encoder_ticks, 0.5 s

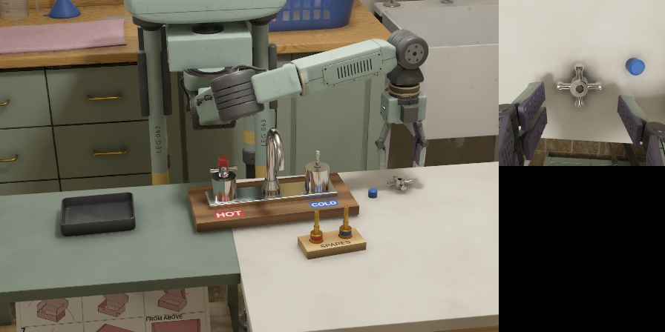R joints 1 114 -78 95 -65 99 -85, 530 384 76, 1 0 -100, 7 -100 0, 70. Torso joints 521. Camera 2087 -123 838, -89 10 -44, 12 99 -2
2058,3341,1165,3134,1305,3173,1084,70,521

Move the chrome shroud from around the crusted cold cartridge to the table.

2186,3395,1276,3135,1382,3259,1022,70,520
